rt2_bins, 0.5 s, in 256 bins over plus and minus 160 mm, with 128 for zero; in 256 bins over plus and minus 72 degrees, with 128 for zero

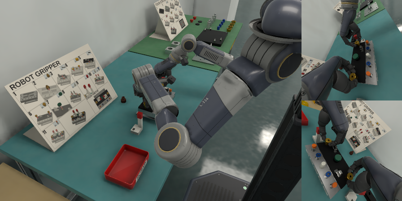R 473 -83 98, -1 0 -100, 89 45 -1, 16, tips 13 31 124, 24 63 125, 6 61 125, -10 41 58, -21 40 53. L 472 79 99, -1 1 -100, -51 86 1, 17, tips 17 -30 124, 23 -61 124, 6 -62 124, -10 -42 56, -22 -41 51. Base. Camera 124 748 701, 35 -71 -62, -90 -44 1

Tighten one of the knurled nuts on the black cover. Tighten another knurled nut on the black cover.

0 128 129 128 128 128 34 252 128 128 128 128 128 128 128 128 128 127 129 127 128 129 127 129 128 128 128 127 35 250 128 129 128 128 128 128 128 128 128 128 127 127 128 128 128 128 128 128
